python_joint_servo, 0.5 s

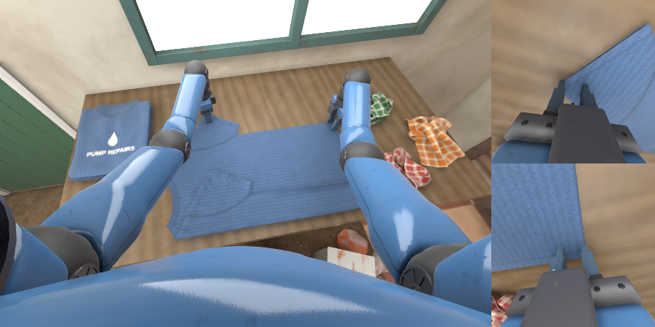R joints 11 47 46 0 -93 -114, 676 -334 815, 0 0 -100, 98 22 0, 31. L joints -2 48 44 0 -92 -65, 692 192 815, 0 0 -100, -92 -39 0, 31. Torso joints 617. Base. Camera 95 3 1524, 47 2 -88, 4 -100 0
right.servo_j([0.196, 0.816, 0.804, 0.000, -1.623, -1.984])
right.gripper.move(0.031)
left.servo_j([-0.039, 0.839, 0.760, 0.001, -1.599, -1.129])
left.gripper.move(0.031)
torso.move(0.617)
base.move(0.000, 0.000, 0.000)

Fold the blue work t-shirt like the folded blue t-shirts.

right.servo_j([0.196, 0.818, 0.787, -0.001, -1.606, -1.984])
right.gripper.move(0.024)
left.servo_j([-0.039, 0.845, 0.734, 0.001, -1.577, -1.121])
left.gripper.move(0.023)
